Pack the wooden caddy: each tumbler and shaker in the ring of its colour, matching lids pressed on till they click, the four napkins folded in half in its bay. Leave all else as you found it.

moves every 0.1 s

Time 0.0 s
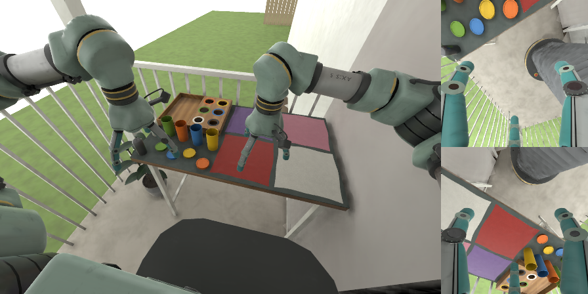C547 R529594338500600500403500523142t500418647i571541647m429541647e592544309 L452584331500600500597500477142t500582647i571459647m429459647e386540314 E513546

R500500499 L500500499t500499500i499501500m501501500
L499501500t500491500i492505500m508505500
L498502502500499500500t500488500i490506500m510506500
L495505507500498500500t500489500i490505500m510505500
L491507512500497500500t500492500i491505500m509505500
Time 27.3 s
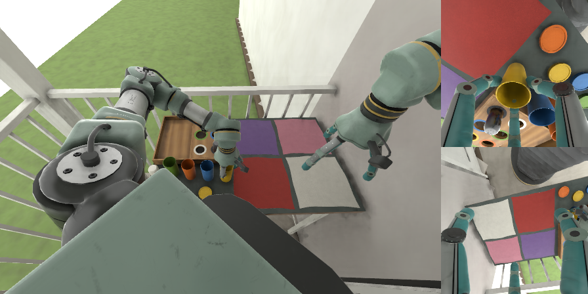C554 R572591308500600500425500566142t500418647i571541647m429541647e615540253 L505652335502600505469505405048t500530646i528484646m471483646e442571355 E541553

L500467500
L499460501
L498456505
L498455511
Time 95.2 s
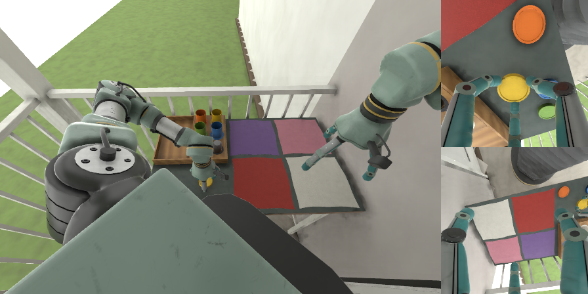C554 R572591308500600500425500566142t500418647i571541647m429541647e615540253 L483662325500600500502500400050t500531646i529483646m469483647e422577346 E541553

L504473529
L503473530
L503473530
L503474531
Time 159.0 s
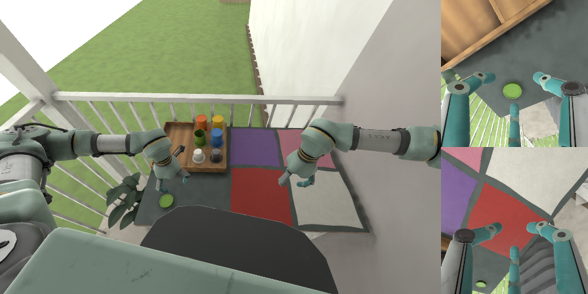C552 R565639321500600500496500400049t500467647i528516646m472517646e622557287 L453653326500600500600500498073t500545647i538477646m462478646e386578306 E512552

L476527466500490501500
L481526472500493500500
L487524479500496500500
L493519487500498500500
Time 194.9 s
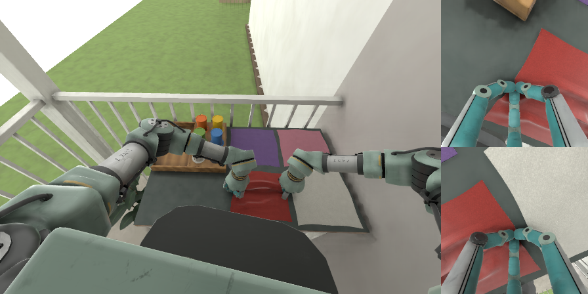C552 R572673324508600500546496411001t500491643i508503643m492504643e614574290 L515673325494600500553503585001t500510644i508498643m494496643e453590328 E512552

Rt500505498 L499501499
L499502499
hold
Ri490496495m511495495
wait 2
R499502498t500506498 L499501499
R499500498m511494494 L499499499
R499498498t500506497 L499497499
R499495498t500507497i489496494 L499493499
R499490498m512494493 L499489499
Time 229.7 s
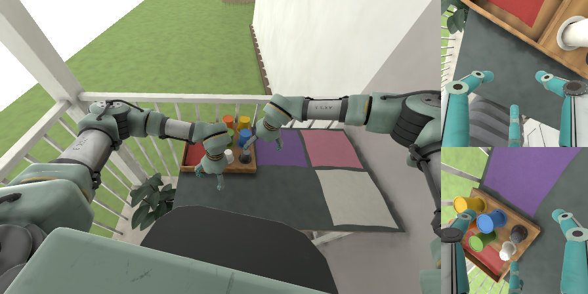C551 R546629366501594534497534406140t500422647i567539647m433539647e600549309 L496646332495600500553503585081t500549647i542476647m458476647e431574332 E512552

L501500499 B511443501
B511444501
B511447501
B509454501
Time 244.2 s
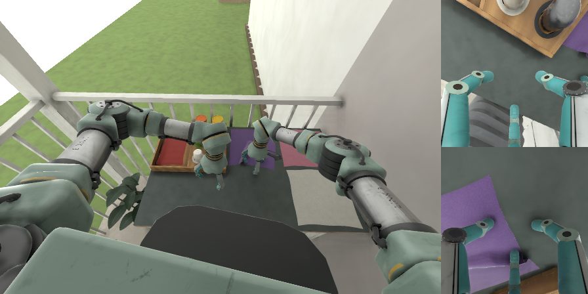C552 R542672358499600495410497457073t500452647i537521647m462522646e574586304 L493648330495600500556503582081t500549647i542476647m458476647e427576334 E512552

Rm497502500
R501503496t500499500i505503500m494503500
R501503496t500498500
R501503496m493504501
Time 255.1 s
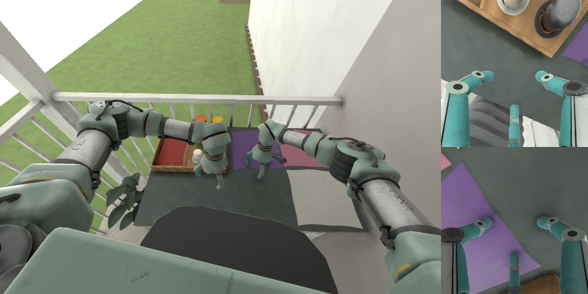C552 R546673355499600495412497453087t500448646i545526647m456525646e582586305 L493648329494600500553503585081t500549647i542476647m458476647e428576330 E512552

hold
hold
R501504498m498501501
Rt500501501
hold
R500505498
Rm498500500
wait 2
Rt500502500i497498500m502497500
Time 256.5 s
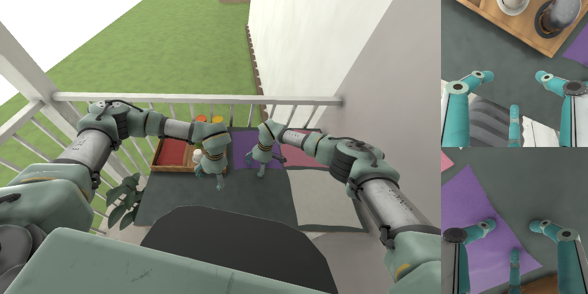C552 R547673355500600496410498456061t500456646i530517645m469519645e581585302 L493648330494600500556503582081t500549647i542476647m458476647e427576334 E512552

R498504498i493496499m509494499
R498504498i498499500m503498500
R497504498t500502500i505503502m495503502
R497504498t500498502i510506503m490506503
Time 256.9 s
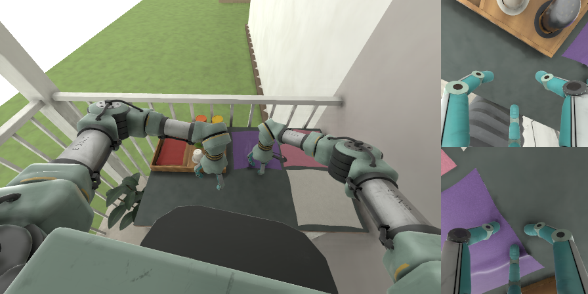C552 R547673355500600495410498456046t500463645i525514644m476514644e580586303 L493648330494600500556503582081t500549647i542476647m458476647e427576334 E512552

R497504499t500496502i511507503m488507503
Rt500498501i506504501
R498505500t500498501m491505502
Rt500501501i498499500m495503502
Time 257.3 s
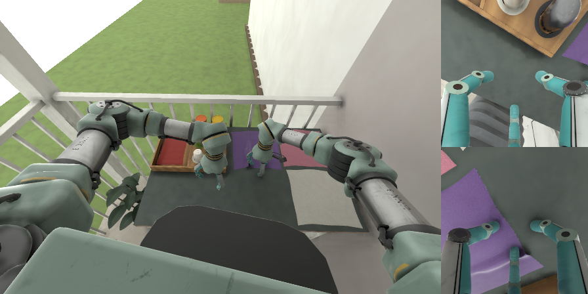C552 R546673356500600495412498453058t500462646i534520647m471517645e581586305 L493648329494600500553503585081t500549647i542476647m458476647e428576331 E512552

R498504501t500501500i496498499m501499500
Rt500506499i491494498m507496499
R497504501t500511497i485491495m513491496
R498504500t500513497i485491495m515490495
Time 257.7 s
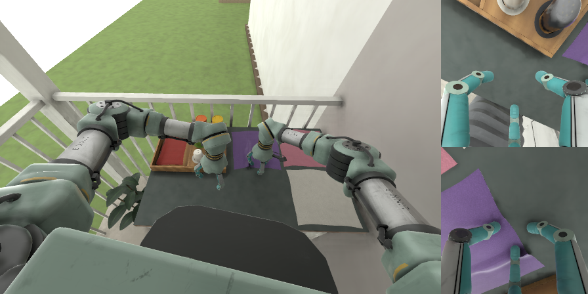C552 R546673357500600495412498453046t500465645i526515645m476515644e580586305 L493648329494600500553503585081t500549647i542476647m458476647e428576330 E512552

Rt500511498i490494497m510493497
Rt500495503i510506504m488507504
R500500499500500500500t500491504
R500500499t500489504
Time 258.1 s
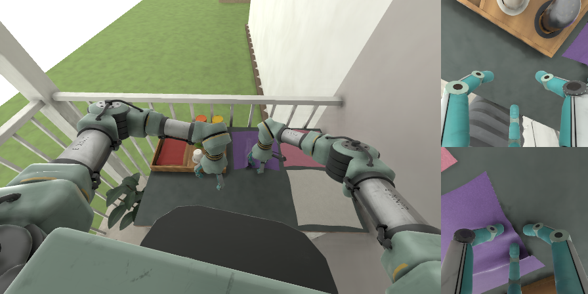C552 R547673356500600495410498456036t500471645i522513644m480512644e578586303 L493648330494600500556503582081t500549647i542476647m458476647e427576334 E512552

Rt500490503m492505502
Rt500491502m494504501
Rt500491501m494503501
Rt500491501m494503501
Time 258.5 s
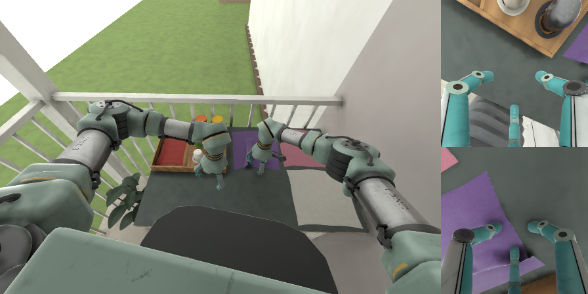C552 R546673357500600495412498453053t500466647i530518647m471517646e580586305 L493648329495600500553503584081t500549647i542476647m458476647e428576330 E512552

R502503499500500499500
R501503499500500498500t500493501
R501504499m495502501
Rm495502502
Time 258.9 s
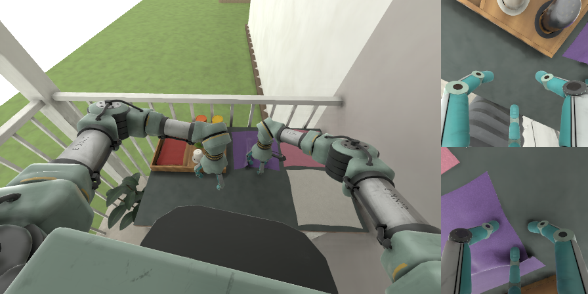C552 R546673357502600495412499453057t500461647i530518647m470518646e579585306 L493648329494600500553503584081t500549647i542476647m458476647e428576330 E512552

Rt500498501
Rm494502502
R502505498t500499500
R502505496t500499500
R502504495t500501500
R502504493m494501502
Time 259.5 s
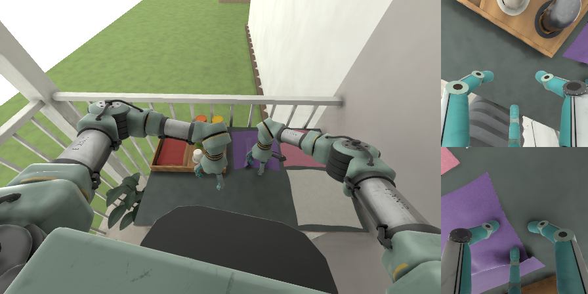C552 R546673357501600496412499452057t500461647i530518647m469518646e580585305 L493648329495600500553503585081t500549647i542476647m458476647e428576330 E512552

R502504493t500502500
R501504492
R501505492t500502499m498502502
R501505492
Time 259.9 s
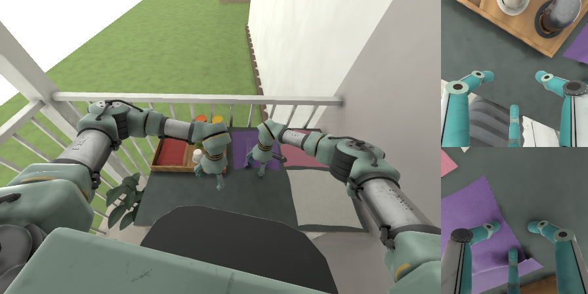C552 R547672355501600496410499456058t500463647i530518647m465517647e581585302 L493648330495600500556503582081t500549647i542476647m458476647e427576334 E512552

R501505492m501503502
R502505492i499500500m501505501
R502505491t500509500i492495500m511499500
R501505491t500511500i490494500m514498499
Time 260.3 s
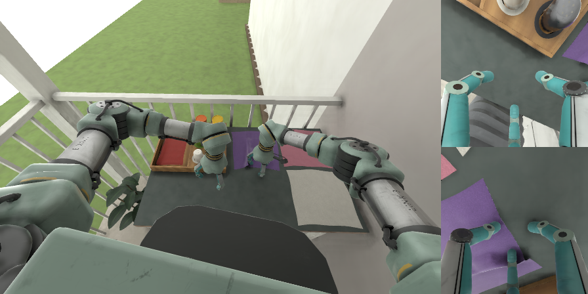C552 R547672353501600497410499456057t500466646i529517647m461516647e583585302 L493648330495600500556503582081t500549647i542476647m458476647e427576334 E512552

R501505491t500511500
Rt500505500m503505499
Ri496498499m508501499
Rt500506498i491495496m514497497
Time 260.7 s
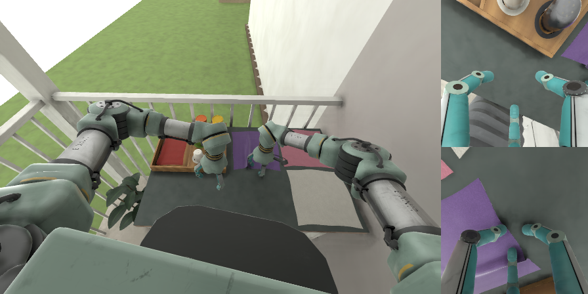C552 R547672352501600496410499456041t500476646i520512646m465515646e584585301 L493648330495600500556503582081t500549647i542476647m458476647e428576334 E512552

Rt500511496i485491493m522493495
Rt500512495i486492493m522492494
Rt500509496i489494495m516493495
Rt500506498i494497498
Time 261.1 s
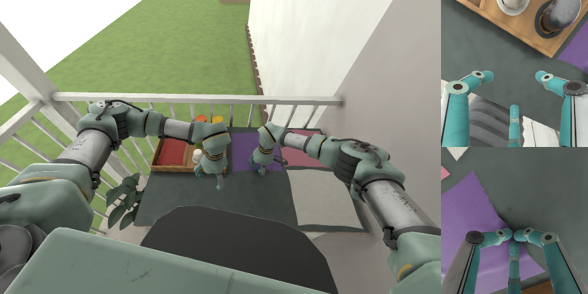C552 R548673351502600495410499456007t500488642i506503640m486507641e583586301 L493648330494600500556503582081t500549647i542476647m458476647e427576334 E512552

Rt500489505i514508507m494504505
hold
hold
Rt500492503m494504503
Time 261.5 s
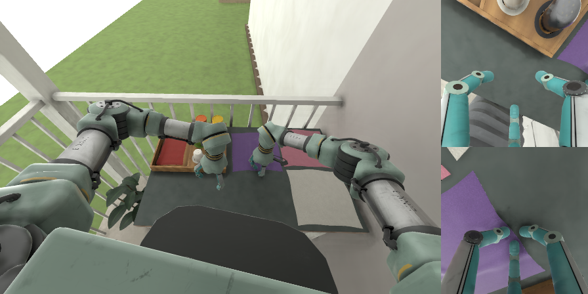C552 R547673351502600495410499456022t500481645i517510646m484509644e583585301 L493648330495600500556503582081t500549647i542476647m458476647e427576334 E512552

R501502499t500493503m494504503
Rt500492503m494504503
Rt500492503m493504503
Rt500491502m493504503
R501503499500500499500t500492502m492505503
R500503499500500498500
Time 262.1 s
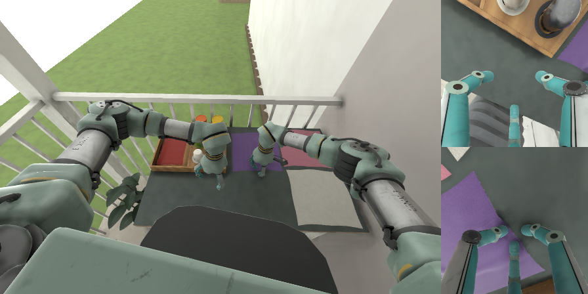C552 R547673352502600495412500453027t500478646i519511646m483510645e584585304 L493648329494600500553503585081t500549647i542476647m458476647e428576330 E512552

R500503499500500497500t500493503m491505504
R500503499m491505504
Rm490506504
hold
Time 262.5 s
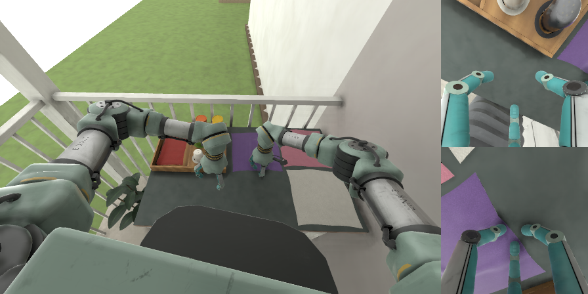C552 R547673352505600495412502453029t500475647i519511646m482511646e583585305 L493648329494600500553503584081t500549647i542476647m458476647e428576330 E512552

R500503499t500497501m489506504
hold
R500503497t500498501
R500503496m488506504
R499502495t500499500
R499503493m489507504
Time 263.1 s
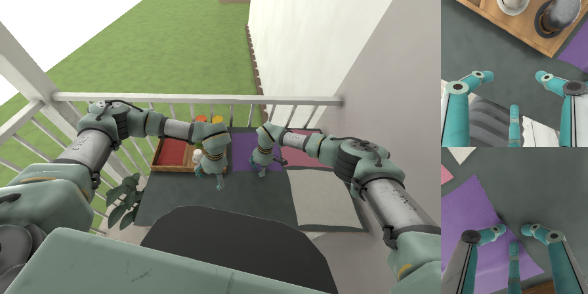C552 R548672351505600495410502456031t500474648i519511646m481510646e583585302 L493648330494600500556503582081t500549647i542476647m458476647e427576334 E512552

R498503492t500501499m489507504
R498503491t500503499m491508504
R498503491m492510504
R498503490m493510504
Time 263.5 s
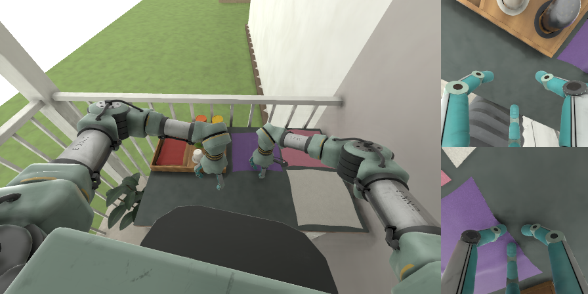C552 R547672349505600496410502456032t500476647i519511646m475507647e585584301 L493648330494600500556503582081t500549647i542476647m458476647e427576334 E512552

R498504489m495510503
R497504489t500501500
R497504489m499511503
R498504489m501512502
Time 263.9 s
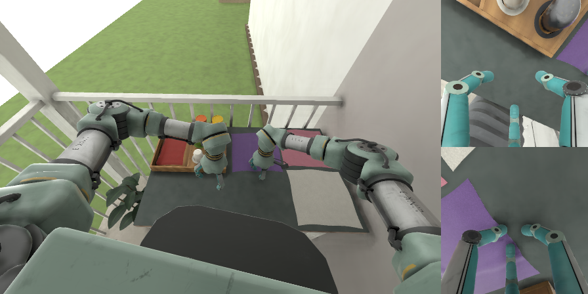C552 R547672347504600496410502456034t500477647i519511646m472507648e586584300 L493648330494600500556503582081t500549647i542476647m458476647e427576334 E512552

R498504488m503512502
R499504488m505512501
R498504489m507511501
R499504490m508511500
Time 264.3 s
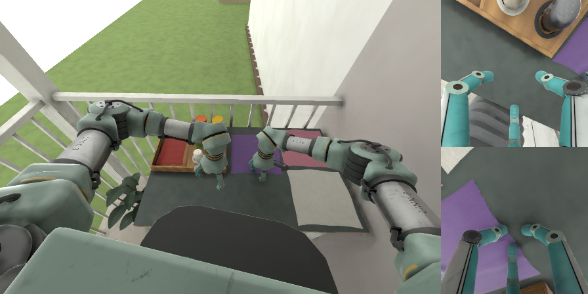C552 R547672345504600496410502456034t500477647i519511646m472511648e588584300 L493648330494600500556503582081t500549647i542476647m458476647e427576334 E512552

Rm509511500
R499503493m509509499
Rm508507499
Rm506504499
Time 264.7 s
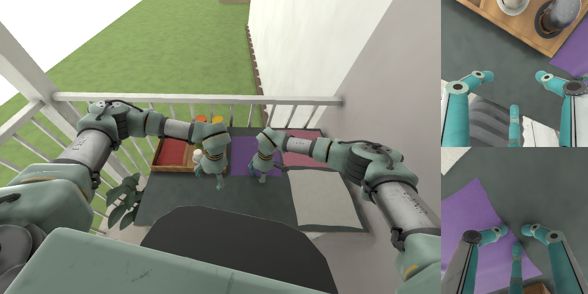C552 R546672343504600496410502456032t500477647i519511646m481518648e588584299 L493648330494600500556503582081t500549647i542476647m458476647e427576334 E512552

Rm505504499
Rm503500499
Rm502498499
R500500499500500500500m500496500
R501500499m499495500
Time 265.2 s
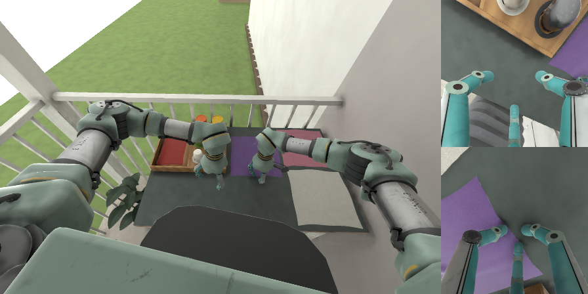C552 R546672343504600495410502456031t500477647i519511646m483518647e588584299 L493648330494600500556503582081t500549647i542476647m458476647e427576334 E512552

R501501498m499494500
R501500498m498495500
R500499498t500498500i502501500m496496500
R501497499t500490500i509505500m488501500
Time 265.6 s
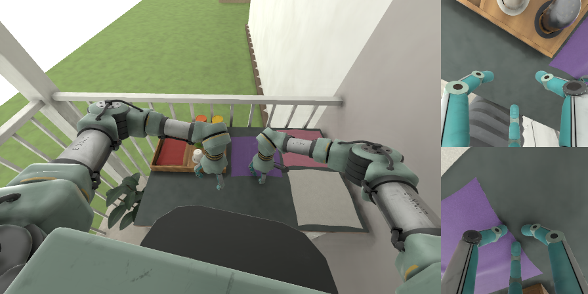C552 R546672342504600495410502456030t500477647i520511646m481513647e589584299 L493648330494600500556503582081t500549647i542476647m458476647e427576334 E512552

R500495500t500482500i516509500m480508499
R498494500t500482500i516509500m483509500
R496495500499499501500
R495497500499499502500m496503500
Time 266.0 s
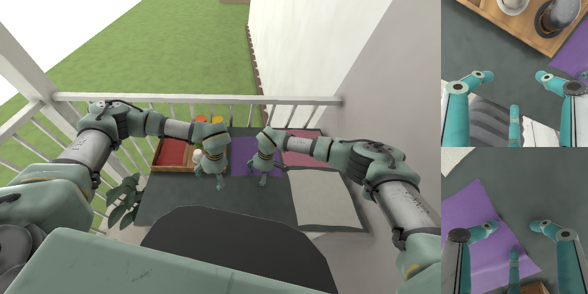C552 R546670342504600495410502456067t500458647i535520647m463520647e589583300 L493648330494600500556503582081t500549647i542476647m458476647e427576334 E512552

R494498500499498503500
R493499500m500501500
R493500500500498503500
R494502500
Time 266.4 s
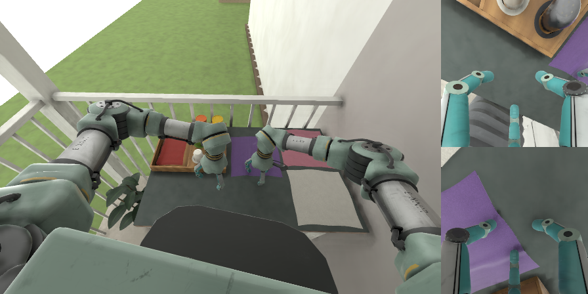C552 R544670343502600494411499454070t500456647i537521647m463521647e588584300 L493648330494600500556503582081t500549647i542476647m458476647e427576334 E512552

R496503500
R497504500
R499504500
hold
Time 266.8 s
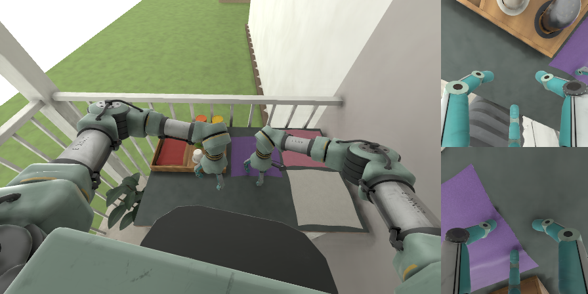C552 R543671343500600494412497453070t500456647i537521647m463522647e587585300 L493648330494600500556503582081t500549647i542476647m458476647e427576334 E512552

R500502499
hold
hold
hold
R500501499
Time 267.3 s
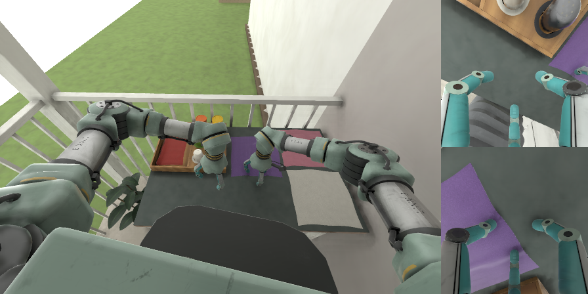C552 R543672343500600494412497453070t500456647i537521647m463522647e587585300 L493648330494600500556503582081t500549647i542476647m458476647e427576334 E512552

R499502499500499500500
R499503500
R499503500
R500504499
